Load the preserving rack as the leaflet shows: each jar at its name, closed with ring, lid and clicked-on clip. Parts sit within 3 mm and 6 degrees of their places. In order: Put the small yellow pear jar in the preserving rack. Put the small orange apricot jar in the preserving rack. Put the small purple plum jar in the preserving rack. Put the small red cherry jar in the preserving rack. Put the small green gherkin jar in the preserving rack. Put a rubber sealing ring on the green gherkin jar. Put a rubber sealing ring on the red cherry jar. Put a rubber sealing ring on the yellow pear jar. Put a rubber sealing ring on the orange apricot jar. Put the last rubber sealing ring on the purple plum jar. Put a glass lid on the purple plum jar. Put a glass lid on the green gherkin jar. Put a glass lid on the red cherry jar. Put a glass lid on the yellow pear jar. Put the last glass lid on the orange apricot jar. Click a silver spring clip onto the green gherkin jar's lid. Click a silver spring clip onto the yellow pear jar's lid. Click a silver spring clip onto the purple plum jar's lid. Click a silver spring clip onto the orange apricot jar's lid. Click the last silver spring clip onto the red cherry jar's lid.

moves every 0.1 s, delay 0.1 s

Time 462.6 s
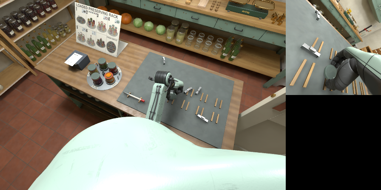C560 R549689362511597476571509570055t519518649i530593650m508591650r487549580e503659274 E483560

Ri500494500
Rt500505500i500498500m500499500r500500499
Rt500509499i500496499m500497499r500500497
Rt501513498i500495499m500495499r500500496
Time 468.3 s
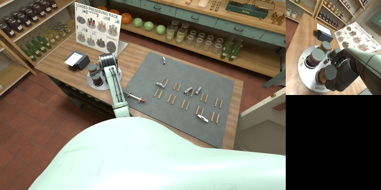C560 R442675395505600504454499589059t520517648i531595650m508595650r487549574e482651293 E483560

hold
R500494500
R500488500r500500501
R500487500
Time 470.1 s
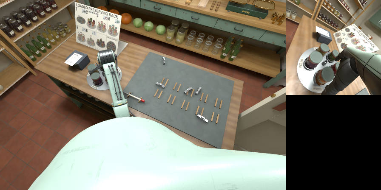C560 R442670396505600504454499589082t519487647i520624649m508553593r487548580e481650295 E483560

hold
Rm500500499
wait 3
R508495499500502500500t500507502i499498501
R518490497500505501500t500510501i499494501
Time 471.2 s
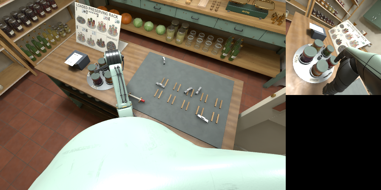C560 R455667393504600504464498593063t520501649i519614650m508553590r487548580e486652292 E483560

R553503492500511500500t500510496i500490497
R553503492500512500500t500511490i500489492
R554504491500512500500t501510484i501490486
R554504491499511500500t501507487i502491484
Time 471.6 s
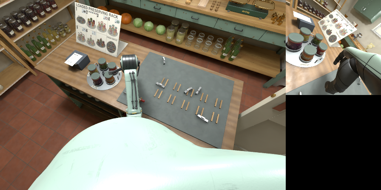C560 R479668390504600504481497598043t520514645i519599647m508553590r487548580e493656285 E483560

R553505492499511500500t502505489i503491488
R553506492500512500500t501507494i501496494
R553506492500512500500i501496499
R553505491500512500500t500503499i500496500
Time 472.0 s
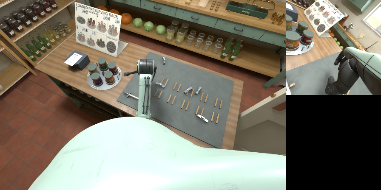C560 R502670386503600503498497600028t522523630i522588630m508553590r487548580e499658280 E483560

R553506491500512500500
R553507492500511499500t501501500i500498500
R553506492500511499500t501500500
R553505492500512500500t500503499i500497499m500500498r500500499
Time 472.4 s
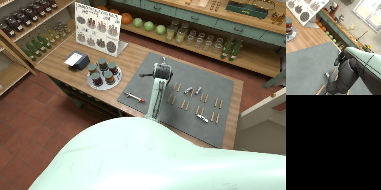C560 R526672382502600503515497599023t522527629i523584630m508553590r487548580e504658278 E483560

R553505492500512500500t500502500i500501500m500499500r500501500
R553505491500512500500i500501500m500500501
R553505491500512500500m500500501r500500501
R554504492500511499500
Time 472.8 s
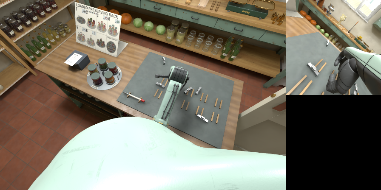C560 R549675378501600502533497594020t522529628i523584630m508552589r487549580e510658277 E483560

R553503492500511499500
R553503491500512500500
R553502492500512500500
R552501492500511500500
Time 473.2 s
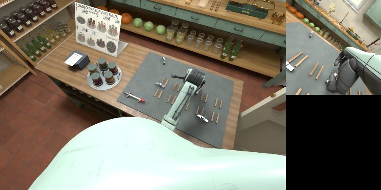C560 R573677374501600502549498587020t522529629i523584630m508553590r487548580e518656279 E483560

R548501492500510499500
R541504493500509499500
R528508496500507499500
R515511498500505499500
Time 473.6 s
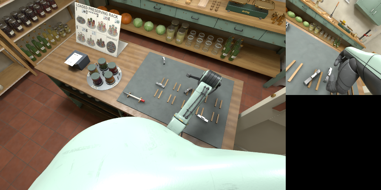C560 R593678370500600502562498579020t522529629i523584630m508553590r487548580e526652282 E483560

R505508500
hold
hold
hold
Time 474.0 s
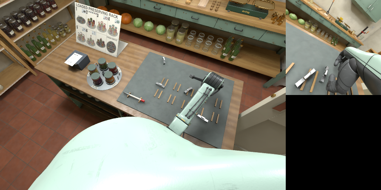C560 R598681370501600501565498576020t522529629i523584630m508553590r487548580e527652282 E483560

hold
R498506501500501500500t500502500i500497500
R496514503500503500500i500498500m500500499r500500499
R495519503t500501500i500499500m499500500
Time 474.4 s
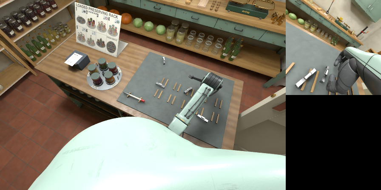C560 R597683370501600501566498575019t522530629i523583630m508553590r487548580e526652282 E483560

R496519502500502500500i500499500m499500500
R498516501t500504499i501495499m500500498r500500498
R500511500t500499500i500500501m501500500r500500501
R500505500t500503499i500496499m501500499r500500499
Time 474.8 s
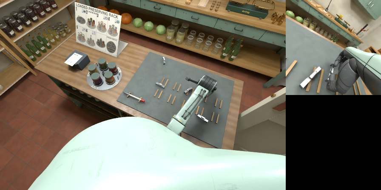C560 R596690371501600501568499573015t522532628i523580630m508552588r487548578e524653281 E483560

Rt500499501i500502501m500500501r500500501
Ri500501500
Rt500501501i500498501
Rt500505500i500495500m500500501
hold
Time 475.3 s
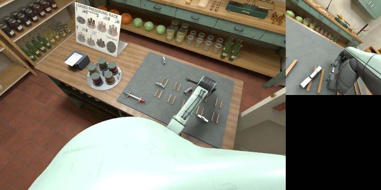C560 R596691371501600501568498573015t522532629i523580630m508552589r487548579e524653281 E483560

Rt500504500i501495500
Rt500498500i500499500
Rt500502498i500496498m500500498r500500499
R500501500t501506496i501493496m500499496r500500496
Rt501510496i502491496
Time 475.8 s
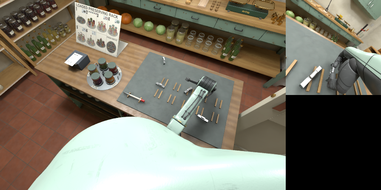C560 R596691371501600501568498573010t522535629i524575631m508552589r487548579e524653281 E483560

Rt501508497m500500496r500500496
Rt501509497i502491497m500500496r500500497
Rm500500496r500500497
Rt500510497i501490496m500500496r500500497
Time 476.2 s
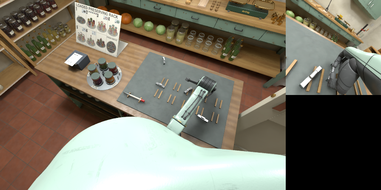C560 R596691371501600501568498573008t523536628i524574630m508552584r487548574e524653281 E483560

Rm500500496r500501497
R499496500500499500500
R498487500500498500500t501510496m500501497r500501497
R492480502500495500500
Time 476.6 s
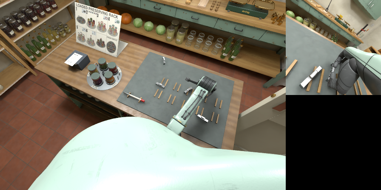C560 R596691371501600501568498574007t522537628i524574631m508552579r487549571e524653281 E483560

R482477506500492500500
R472481510500490500500m500501498r500502499
R464486512500489500500
R459492513500488501500
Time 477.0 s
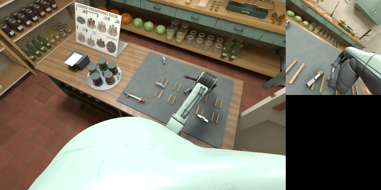C560 R588682374501600502559498581008t522537628i524574631m508553577r487550568e523653282 E483560

R453495516500486501500
R451497517500485500500
R449498517500485500500
R449498516500486501500
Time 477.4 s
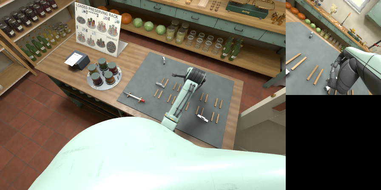C560 R569679380501600502542497591008t522537628i524574631m508554576r487552568e517655282 E483560

R450497516500485501500
R450496517500485501500
R450495517500486501500
R450494517500485501500
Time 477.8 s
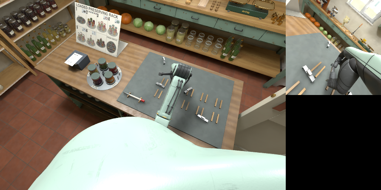C560 R546678387501600502520498598008t522537628i524574631m508554576r487552568e512655284 E483560

R451494517500485501500
R451493516500485501500
R450493516501485501500
R450493517501486501500
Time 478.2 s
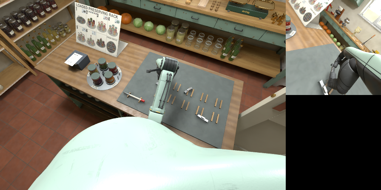C560 R524675395500600502498498600008t522537628i524574631m508554576r487552568e508654288 E483560

R450492516500486500500
R451492516500485500500
R451492517500485501500
R450492517500486501500
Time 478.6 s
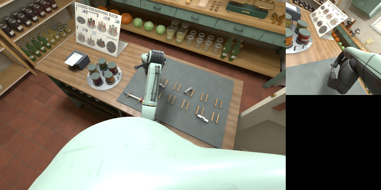C560 R502672402500600502476498597008t522537628i524574631m508554576r487552568e503651295 E483560

R450492516501486501500
R450493516501485501500
R451493516501485501500t502509497r499500499
R450493517500485501500
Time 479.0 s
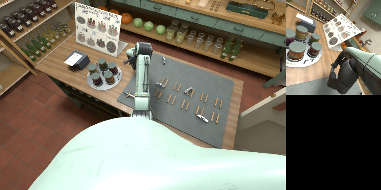C560 R480669409500600502455498589008t522537628i524574631m508554576r487552568e497646304 E483560

R450494517500486501500
R450495517501486500500
R450496516501485500500
R450496516501485501500
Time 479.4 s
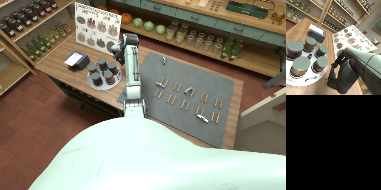C560 R458666417499600502436498577008t523537628i524574631m508554576r486552567e490638315 E483560

R451497517501486501500
R454499516501487501500
R459501514501488501500
R469506511501491501500
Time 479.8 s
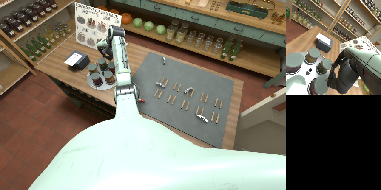C560 R436665424499600501421498561008t523537628i524574631m508554576r486552567e481625326 E483560

R481510507501494501500
R491510503501497500500
R498505502501499500500
R501501501
